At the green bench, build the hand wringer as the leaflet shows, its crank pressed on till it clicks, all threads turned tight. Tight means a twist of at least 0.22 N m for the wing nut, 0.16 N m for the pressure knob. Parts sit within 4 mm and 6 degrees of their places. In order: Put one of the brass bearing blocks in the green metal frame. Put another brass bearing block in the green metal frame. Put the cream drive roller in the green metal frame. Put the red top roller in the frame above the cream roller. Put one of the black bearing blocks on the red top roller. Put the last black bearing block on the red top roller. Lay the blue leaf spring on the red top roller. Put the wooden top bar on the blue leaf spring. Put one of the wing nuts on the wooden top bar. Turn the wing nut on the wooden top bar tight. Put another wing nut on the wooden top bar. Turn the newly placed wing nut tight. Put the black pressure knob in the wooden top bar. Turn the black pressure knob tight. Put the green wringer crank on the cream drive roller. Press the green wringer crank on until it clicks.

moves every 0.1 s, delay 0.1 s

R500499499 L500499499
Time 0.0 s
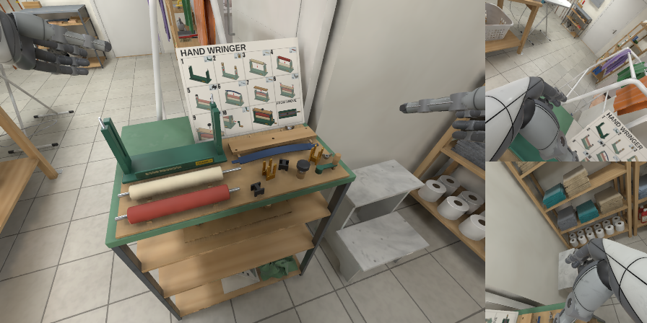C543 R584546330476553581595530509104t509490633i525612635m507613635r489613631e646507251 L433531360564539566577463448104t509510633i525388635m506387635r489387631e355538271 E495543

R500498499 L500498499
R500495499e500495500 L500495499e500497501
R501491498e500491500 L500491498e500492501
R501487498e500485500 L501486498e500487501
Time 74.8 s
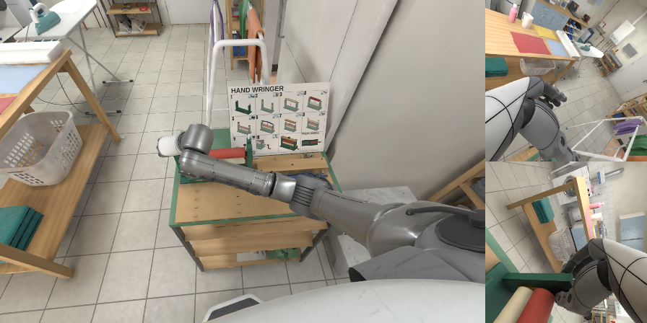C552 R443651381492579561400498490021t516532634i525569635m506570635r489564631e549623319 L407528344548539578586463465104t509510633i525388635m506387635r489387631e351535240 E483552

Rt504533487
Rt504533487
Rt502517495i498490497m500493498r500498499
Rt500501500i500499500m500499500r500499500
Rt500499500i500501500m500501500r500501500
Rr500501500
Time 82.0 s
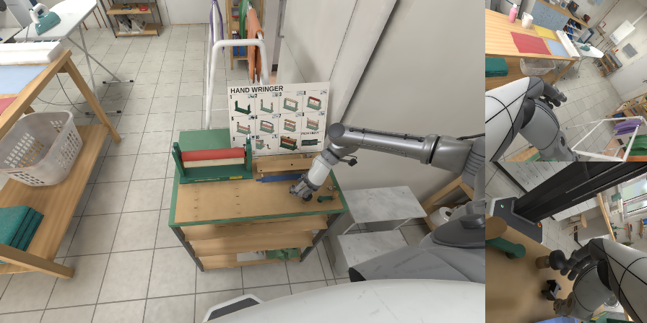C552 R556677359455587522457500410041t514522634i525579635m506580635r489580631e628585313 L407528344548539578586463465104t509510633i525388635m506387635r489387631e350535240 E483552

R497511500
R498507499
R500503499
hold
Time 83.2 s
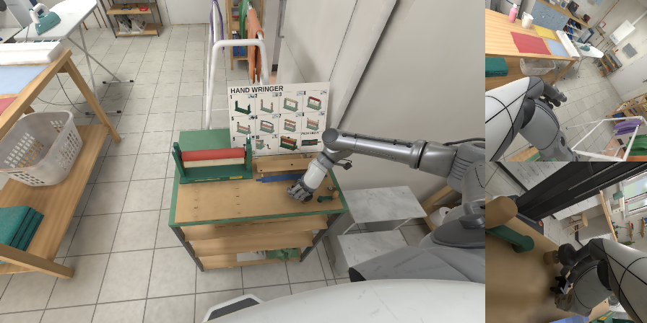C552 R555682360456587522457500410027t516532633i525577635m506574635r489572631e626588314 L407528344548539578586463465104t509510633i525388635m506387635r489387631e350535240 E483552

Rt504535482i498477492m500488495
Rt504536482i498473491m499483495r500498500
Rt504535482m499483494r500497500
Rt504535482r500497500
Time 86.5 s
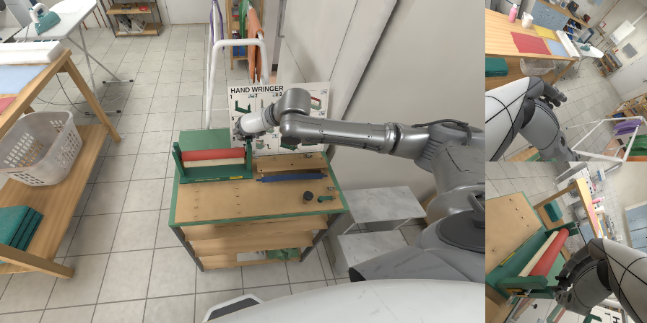C552 R510637387496587549400500492021t516535633i525572635m507572635r489567631e614586326 L407528343548539578586463465104t509510633i525388635m506387635r489387631e351535240 E483552

Rt501520494
Rt501520493m499491497
Rt501521493
Rt501520493i499489497
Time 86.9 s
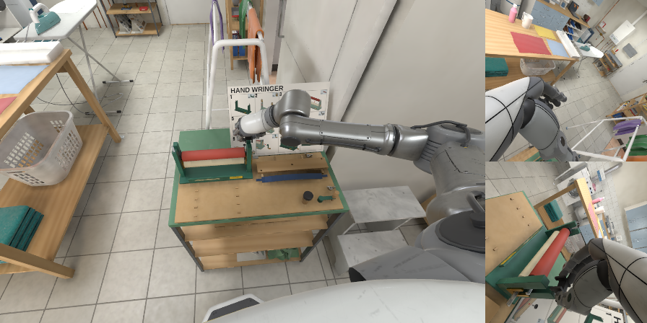C552 R510637387496587549400500492022t516534634i525572635m507572635r489567631e614587326 L407528344548539578586463465104t509510633i525388635m506387635r489387631e351535240 E483552

Rt501520494
R501499498t501520494
Rt501520493
Rt501520493
Rt501519493
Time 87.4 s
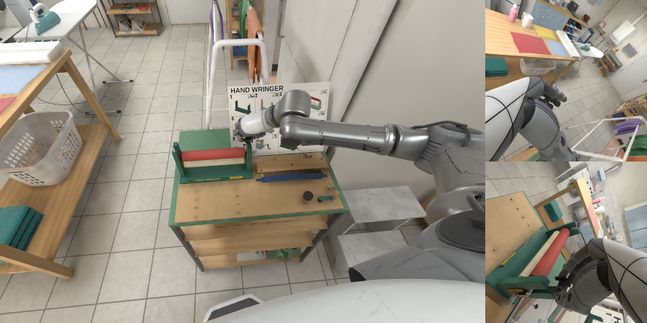C552 R510637387496587549400500492022t516534634i525572635m506572636r489567631e614587326 L407528344548539578586463465104t509510633i525388635m506387635r489387631e351535240 E483552

Rt501519494
Rt501519494
R501500499499499500500t501520493
R502502499498498501500t501520493
R502505500498497501500t501520493
R502507500498498501500t501520493
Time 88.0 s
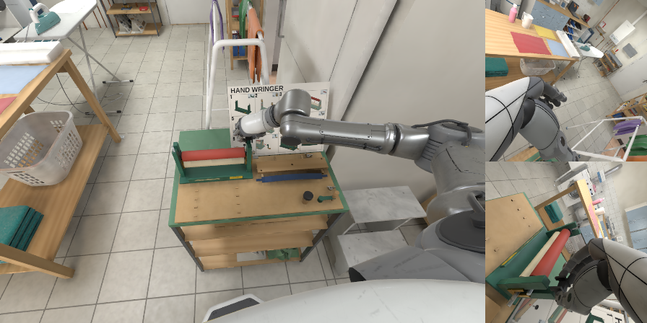C552 R510638387495588547401499490022t516534634i525572635m506572635r489567631e614586326 L407528344548539578586463465104t509510633i525388635m506387635r489387631e351535240 E483552

R502508500t501520493
R501510499499499500500t501520493
R501514499t501520493
R501517499t501520493
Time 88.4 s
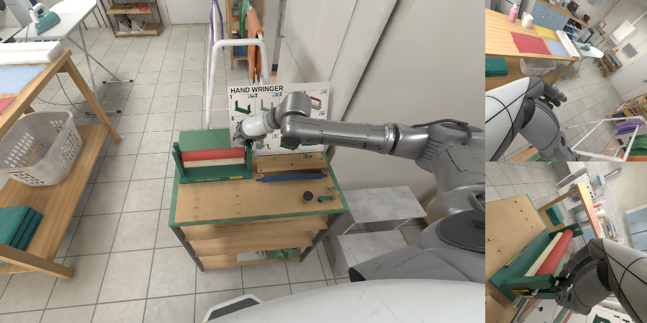C552 R510642387493589546401499488022t516534634i525572635m506572635r489567631e614586326 L407528344548539578586463465104t509510633i525388635m506387635r489387631e351535240 E483552

R501518498t501520493
R500514499t501520493
R500508499t501520493
R501503499t501520493
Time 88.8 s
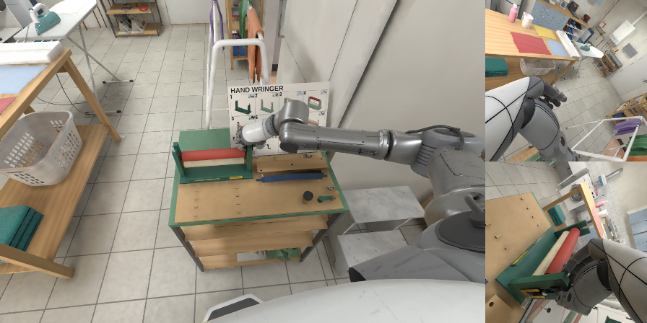C552 R510649387493589545401499488022t516534634i525572635m506572635r489567631e613590325 L407528344548539578586463465104t509510633i525388635m506387635r489387631e351535240 E483552

R501501499t501520493r500496499
Rt501520493
Rt501520493
Rt501521492i498488496r500498499
Rt500511497i499494499m500495499r500499500
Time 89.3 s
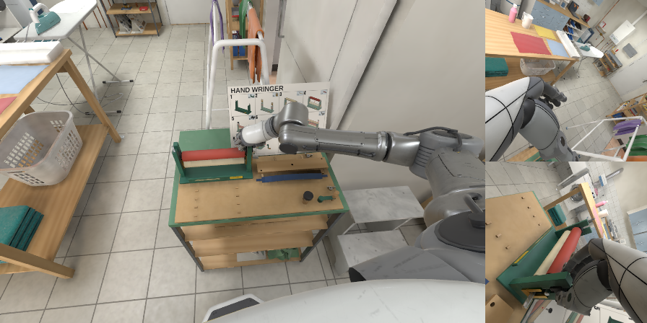C552 R510650387493589546401499488022t516534634i525572635m506572635r489566631e613590325 L407528344548539578586463465104t509510633i525388635m506387635r489387631e351535240 E483552

Rt500499500i501500500m500499500r500501500
Ri501501500m500501500
Rr500501500
Rt500500499i500501500m500501500r500501500
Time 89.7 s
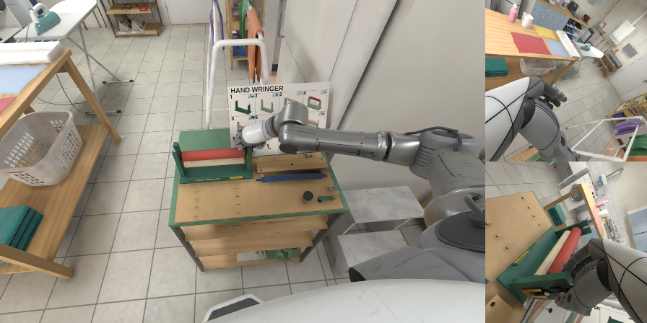C552 R510650387493589546401499488025t515532634i525573635m506572636r489567631e613590325 L407528344548539578586463465104t509510633i525388635m506387635r489387631e351535240 E483552

Rt500499500i500501500m500501500r500501500
Rt499495500i500505500m500505500r500505500
Rt499493500i499506500r500508500
Ri499507500m500502499r500508500
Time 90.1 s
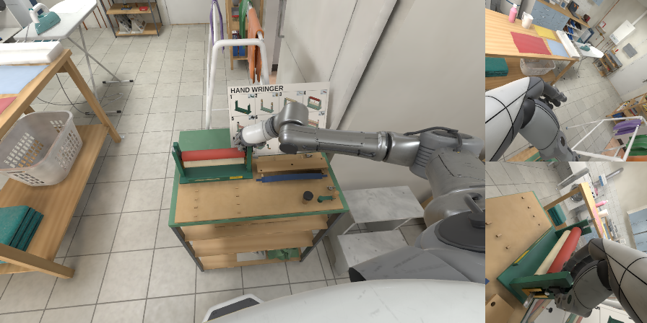C552 R510650387493589546401499488033t515528634i525577635m506577636r489572632e613590325 L407528344548539578586463465104t509510633i525388635m506387635r489387631e351535240 E483552

hold
R500497497t500499501i500502500
R501492493i500499500
R502486487i500497500
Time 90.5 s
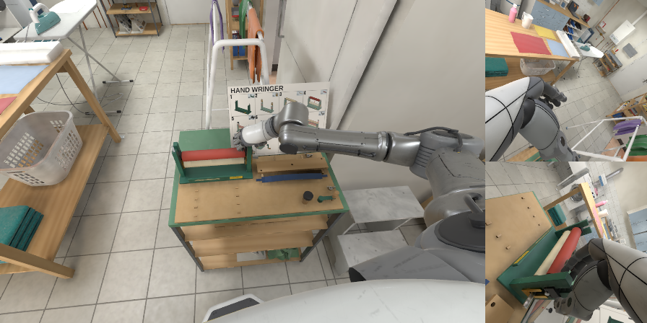C552 R510649386493589546401499488038t514524634i524581635m506577635r489577632e613590325 L407528344548539578586463465104t509510633i525388635m506387635r489387631e351535240 E483552

R503479481i500496500
R503478480
R503482484
R502489490
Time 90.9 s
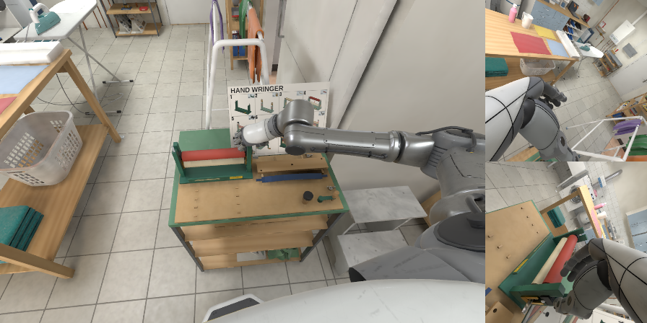C552 R511641380493589546401499488036t514524635i524577635m506577635r489577632e617588323 L407528343548539578586463465104t509510633i525388635m506387635r489387631e350535240 E483552

hold
hold
hold
hold
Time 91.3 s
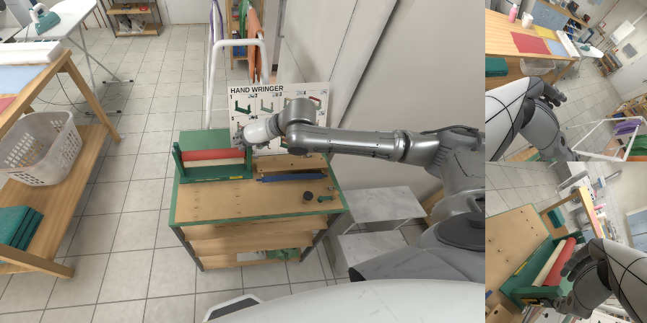C552 R511640378493589546401499488036t514524635i524577635m506577635r489577632e618587322 L407528344548539578586463465104t509510633i525388635m506387635r489387631e351535240 E483552

Rt500499500i500502501m500499500
Rt499492501i499510502m499491496r500494497
Rt497480501i496523502m499474475r499476484
Rt496471499i495529499m500474459r500466460
Rt496474498i494524497m501484458r501475451
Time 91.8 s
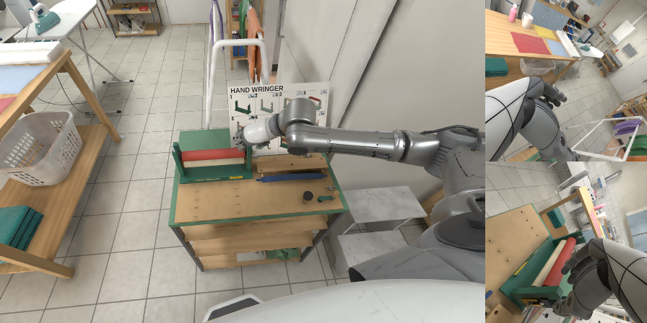C552 R511640378493589546401499488044t513516636i523588638m505564627r488568627e618587323 L407528344548539578586463465104t509510633i525388635m506387635r489387631e351535240 E483552

Ri495513497m501495474r501491460
Rm501497489r501500480
Rm500499493r500501492
Rt500499500
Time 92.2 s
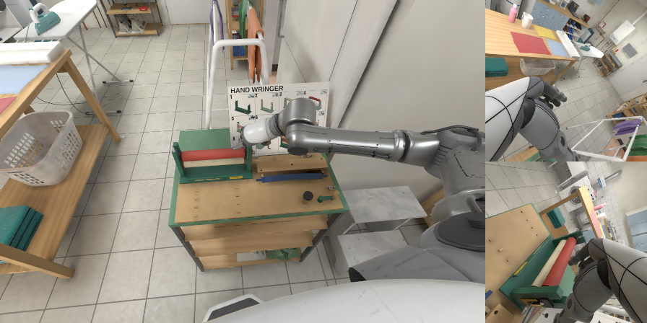C552 R511640378493589546401499488073t509491633i516612634m506547585r489543574e618587323 L407528344548539578586463465104t509510633i525388635m506387635r489387631e351535240 E483552

Rm500501497r500500499
hold
hold
R503501496499502502500t500503501i500492502
R507502493498504503500t501507501i500488502
